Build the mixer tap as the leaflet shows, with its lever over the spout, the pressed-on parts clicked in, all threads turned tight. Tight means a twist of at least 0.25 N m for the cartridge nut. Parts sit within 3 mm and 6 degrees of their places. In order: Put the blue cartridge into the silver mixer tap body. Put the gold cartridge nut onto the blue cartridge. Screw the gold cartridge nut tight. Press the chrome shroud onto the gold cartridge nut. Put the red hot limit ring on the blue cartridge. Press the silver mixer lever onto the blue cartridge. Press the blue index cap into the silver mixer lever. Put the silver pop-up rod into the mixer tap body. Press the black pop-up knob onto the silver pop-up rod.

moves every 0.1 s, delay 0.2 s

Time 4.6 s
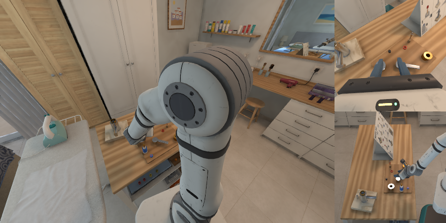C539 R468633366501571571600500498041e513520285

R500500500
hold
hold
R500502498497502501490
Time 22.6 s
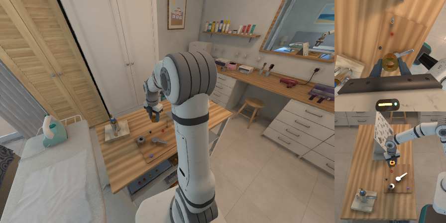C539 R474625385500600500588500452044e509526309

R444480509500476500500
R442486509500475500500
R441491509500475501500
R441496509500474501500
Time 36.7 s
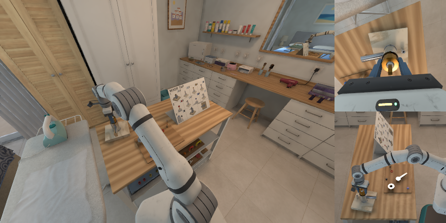C539 R403640395500600500483500599045e467559332

R501499500499537500500
hold
hold
hold
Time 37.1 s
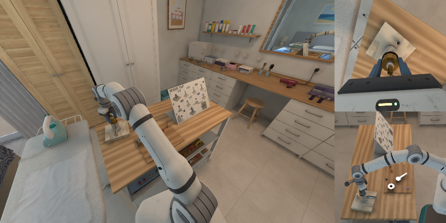C539 R403640395500600500545500589045e467559332

R501499500499500500511
hold
hold
hold
hold
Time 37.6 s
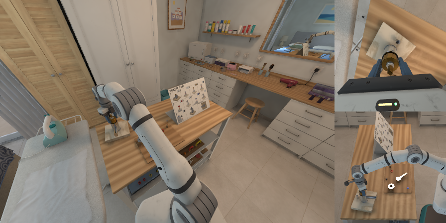C539 R403640395500600499546500589056e467559332

hold
R500500500500488500500
R500500500500466500500
R500500499500448500500
R500500499500441501500
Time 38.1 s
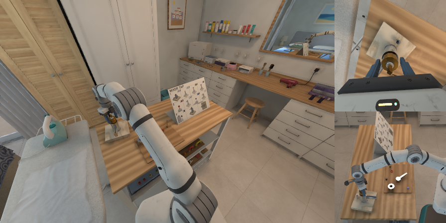C539 R403640395500600499541501591056e467559332

R500500500500440501500
R500499500500440501500
R500499500500441500500
R500499500500441500500
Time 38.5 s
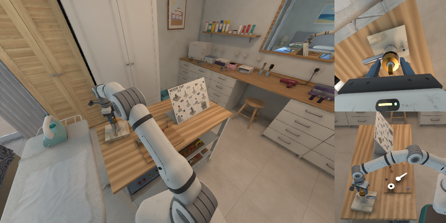C539 R403640395500600500458500591056e467559332

R500500500500441500500
R500500500500440500500
R500500500500440500500
R500500500500440500500
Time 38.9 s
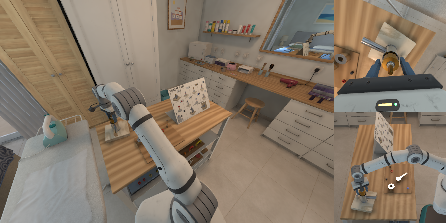C539 R403640395501600500409500541056e467559332

R500500500499441500500
R500500499499441500500
R500500499500441501500
R500499500500440501500
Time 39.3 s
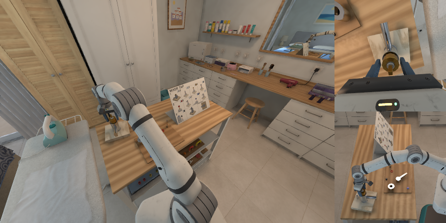C539 R403640395501600501408501460056e467559332

R501499500500440500500
R500500500500440500500
R500500500500441500500
R500499500500441500500
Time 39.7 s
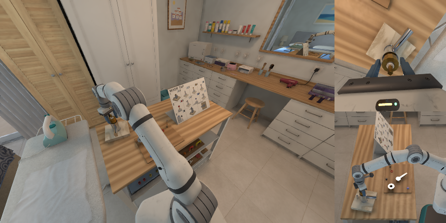C539 R403640395500600500467500406056e467559332

R500500500500441500500
R500500499500440501500
R500500499500440501500
R501499500500440500500
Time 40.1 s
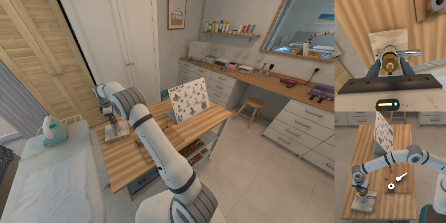C539 R403640395500600500546500411056e467559332

R500500500500441500500
R500500500500441500500
R500500500500441500500
R501499500500440500500
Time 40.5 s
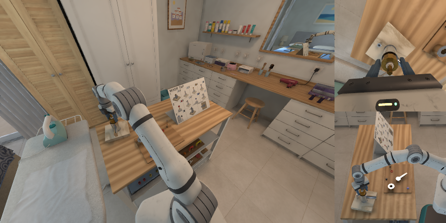C539 R403640395500600500597500474056e467559332

R500500500500452501500
R500499500500474501500
hold
hold
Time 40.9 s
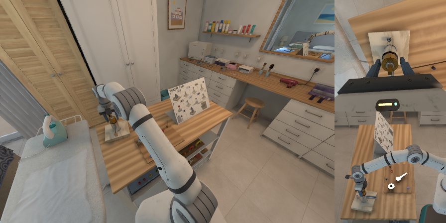C539 R403640395500600500587500549056e467559332

hold
R500500499500501500493
hold
R500500500
hold
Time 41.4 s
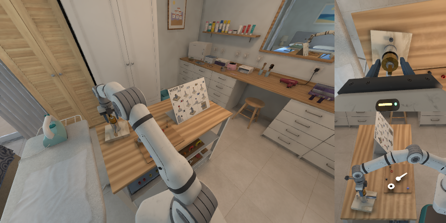C539 R403640395499600500584501554056e467559332

R501500500500500500493
hold
R501500500500500500493
hold
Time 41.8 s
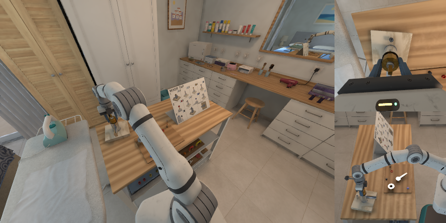C539 R403640395499600500584501554045e468559332

R501500500500500499493
R501500500500500500504
R501500500500512500500
R501500500500534499500
R501500500500552499500
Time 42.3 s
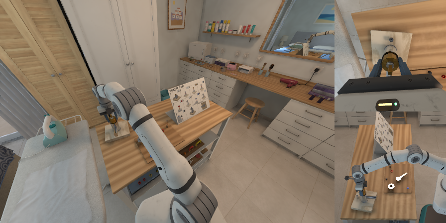C539 R403640395499600500586501550044e468559332

R501500500500559499500
R501500500500559499500
R501500500500559499500
R501500500500560499500
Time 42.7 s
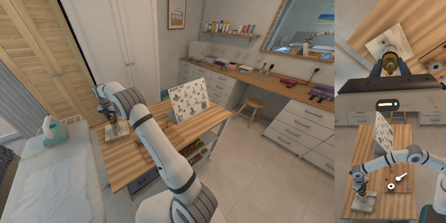C539 R403640395499600500599501487044e467559332

R501500500500560499500
R501500500500560499500
R502500500500559499500
R502500500499559499500
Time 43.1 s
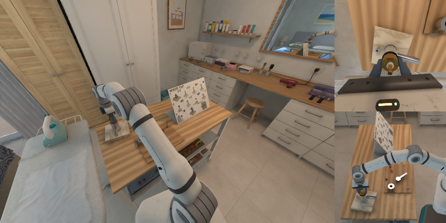C539 R403640395499600501558501419044e468558332

R502500500499560499500
R502500500500560499500
R502500500500560499500
R502500500500559500500
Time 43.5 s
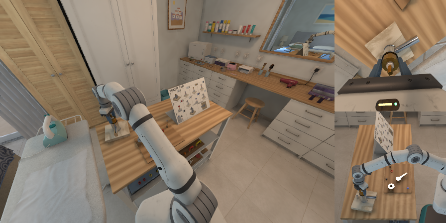C539 R403640395500600501470501405044e467559332

R502500499500559499500
R502500499500560499500
R502500499500560499500
R501500499500560499500
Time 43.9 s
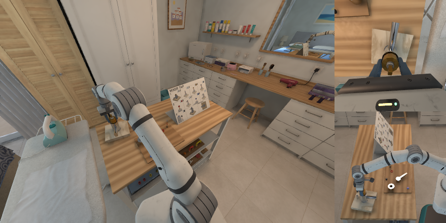C539 R403640395500600501410500457044e467559332

R501500499500559499500
R501500499500560499500
R501500499500560499500
R501500499499560499500
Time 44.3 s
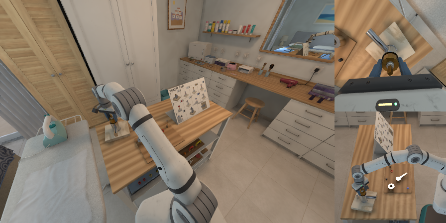C539 R403640395500600501407500537044e467559332

R501500499499559499500
R501500499500559499500
R501500499500560499500
R501500499499560499500
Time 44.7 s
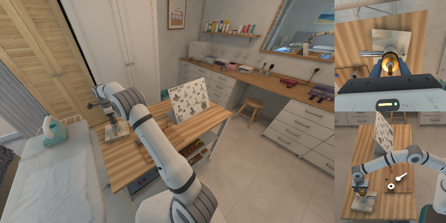C539 R403640395500600500454500589044e467559332

R501500499499560500500
R501500499499547500500
R501500500499525500500
hold
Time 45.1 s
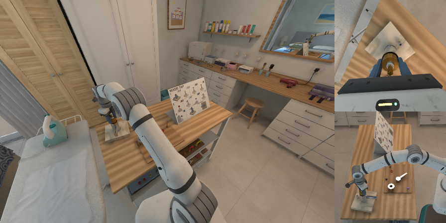C539 R403640395500600500534500594044e467559332

R501500500499501500500
hold
hold
R501500500499500500512
hold
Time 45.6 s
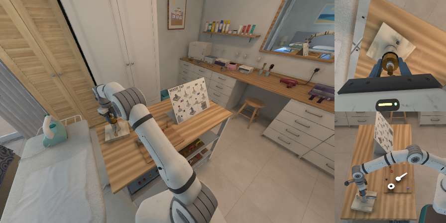C539 R403640395500600500546500589044e467559332

hold
hold
R500499499500495500500
R500499499500477500500
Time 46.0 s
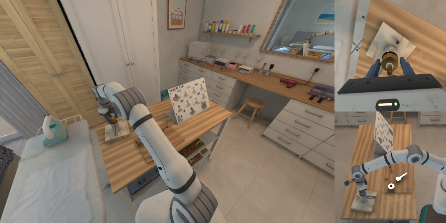C539 R403640395500600499546501589056e467559332

R500499500500456500500
R500500500500443500500
R500500500500440500500
R500500500500441500500
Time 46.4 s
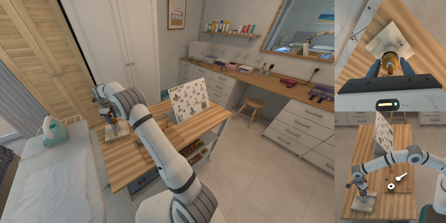C539 R403640395500600499497501600056e467559332

R500500500500441501500
R500500500500440501500
R500499500500440500500
R500499499500441500500
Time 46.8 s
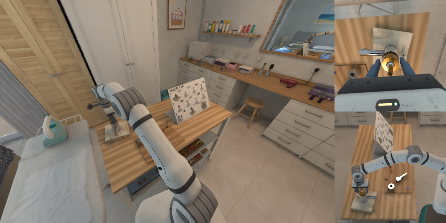C539 R403640395500600500425500566056e467559332

R500500499500441500500
R500500500500440500500
R500500500500440500500
R500500500499441500500
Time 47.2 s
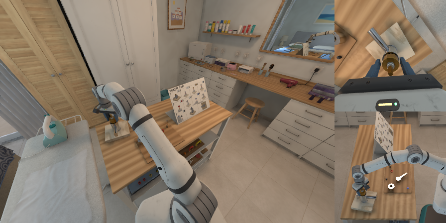C539 R403640395500600501401500490056e467559332

R500500500499441500500
R500499500500440500500
R500500500500440500500
R500499499500441500500
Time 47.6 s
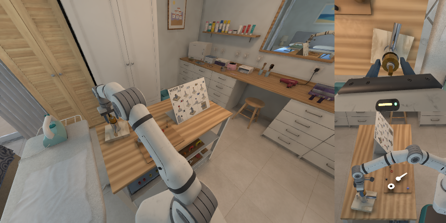C539 R403640395500600500432500427056e467559332

R500500500500441501500
R500500500500440501500
R501500500500440500500
R500499500500441500500
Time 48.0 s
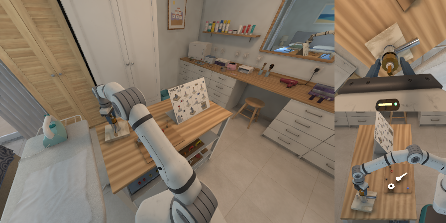C539 R403640395499600500517500402056e467559332

R500499500500441500500
R500500500500440501500
R500500500500440501500
R500500500500441500500
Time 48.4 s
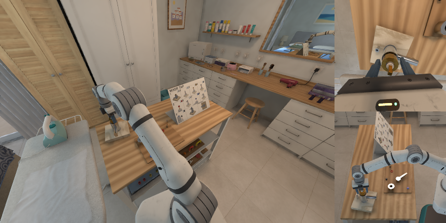C539 R403640395500600500578500437056e467559332

R500499500500441500500
R500500499500440500500
R501500499500444501500
R501500500500463500500
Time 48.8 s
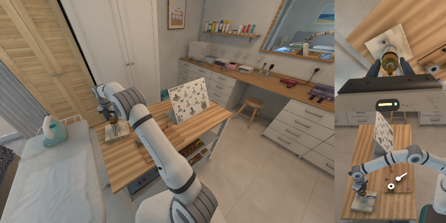C539 R403640395500600500599500514056e467559332

hold
hold
hold
hold
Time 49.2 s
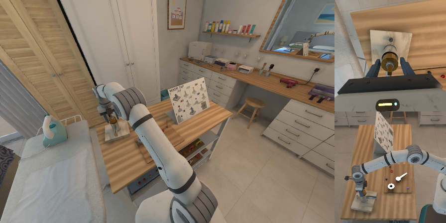C539 R403640395500600500584500555056e467559332

R500500499500500500493
hold
R500499500500500500493
R500499500500500500493
hold
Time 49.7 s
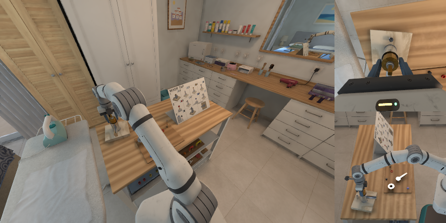C539 R403640395500600500584500554049e467559332

R501500500500500500493
hold
hold
R500500500500511500500
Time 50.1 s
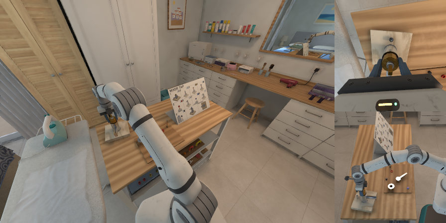C539 R403640395500600500584500554044e467559332

R500500500500531500500
R500500500500547500500
R501500500500553500500
R501500500500553500500
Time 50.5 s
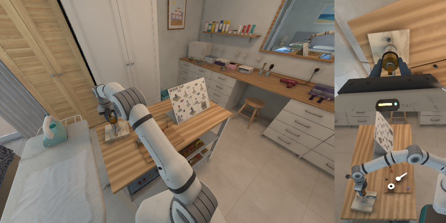C539 R403640395500600500595500531044e467559332

R501500500500553500500
R501500500500554500500
R501500500500554499500
R501500500500554499500
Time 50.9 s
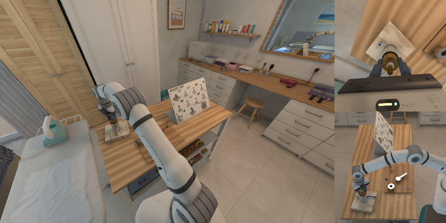C539 R403640395499600500591501459044e467559332

R502500500500554499500
R502500500500554499500
R502500500500553499500
R502500500500553499500
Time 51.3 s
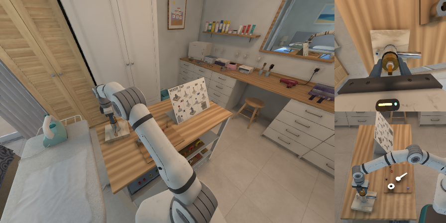C539 R403640395499600500539501408044e468559332

R502500500500554499500
R502500500499554499500
R502500499499554499500
R502500499499543499500
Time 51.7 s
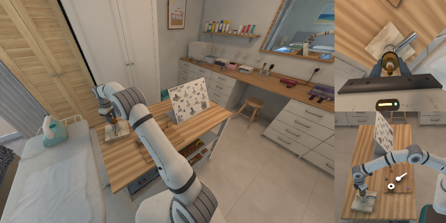C539 R403640396499600501458501409044e467559332

R502500499499523499500
hold
hold
R502500499499522499500
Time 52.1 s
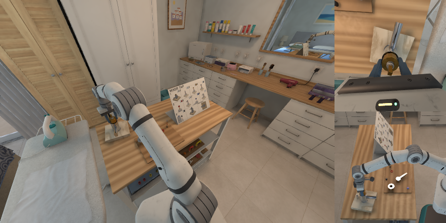C539 R403640396499600501427500432044e467559332

R502500499499541499500
R502500499499535499500
hold
hold
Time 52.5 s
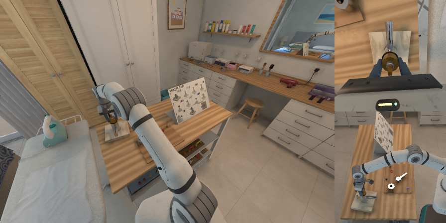C539 R403640396500600501408500461044e467559332

hold
R501500499499522499500
R501500499499541499500
R501500499499535499500
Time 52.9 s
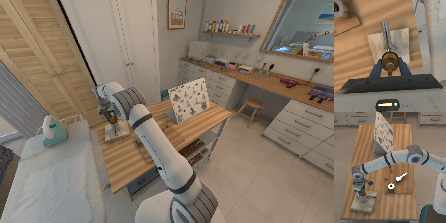C539 R403640396500600501406500467044e467559332

hold
hold
hold
R501500499499522499500
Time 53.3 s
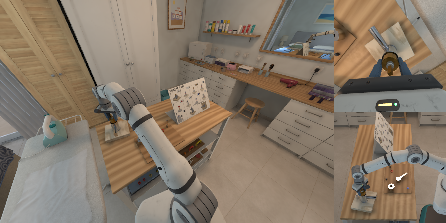C539 R403641396500600501400500505044e467559332

R501500499499541499500
R501500499499535499500
R501500499499515499500
hold
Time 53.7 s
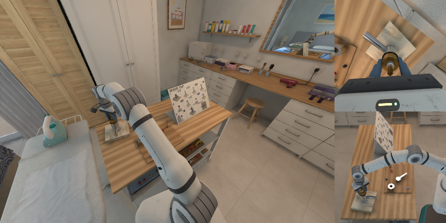C539 R403641396500600501408500539044e467559332

hold
R501500499499522499500
R501500499499541499500
R501500499499535499500
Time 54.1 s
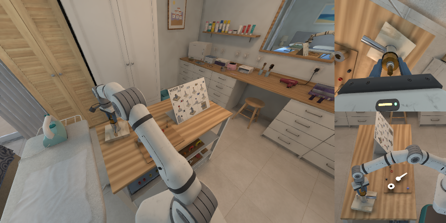C539 R403641396500600500411500545044e467559332

hold
hold
hold
R501500499499522499500
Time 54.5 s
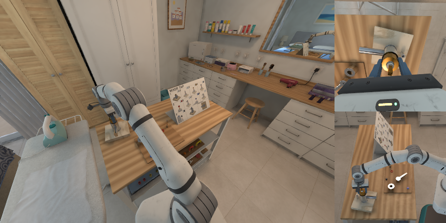C539 R403641396500600500434500575044e467559332

R501500499499541499500
R500500499499535499500
R500500499499515500500
hold
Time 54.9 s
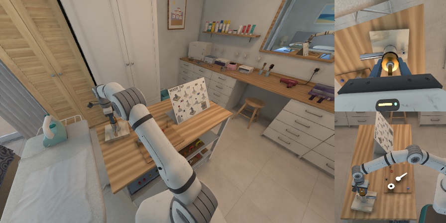C539 R403641395500600500464500593044e467559332

hold
R500500499499522500500
R500500499499541499500
R500500499499535500500
